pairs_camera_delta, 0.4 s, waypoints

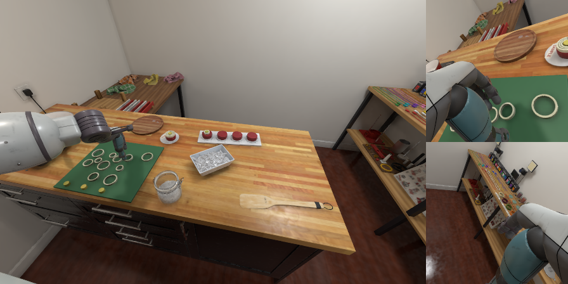R 644 67 253, 0 75 66, 85 -35 40, 119, tips 21 -14 152, 30 130 154, 6 130 155. L -409 43 746, 0 75 66, 44 59 -67, 47, tips 21 -24 153, 30 -92 155, 5 -91 155. Base. Head 12 41. Camera 1524, 0 -75 -66

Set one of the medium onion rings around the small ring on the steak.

R: position x=+0 y=+0 z=+0 rotation rx=+0.0 ry=+0.1 rz=+0.0 thumb thumb_x=+0 thumb_y=+0 thumb_z=+0 | L: position x=-121 y=+55 z=-47 rotation rx=-0.4 ry=-9.6 rz=-8.1 grip=+1 thumb thumb_x=+0 thumb_y=+0 thumb_z=+0 index index_x=+0 index_y=+0 index_z=+0 middle middle_x=+0 middle_y=+0 middle_z=+0 | base forward=+0 left=+0 turn_left=+0.0
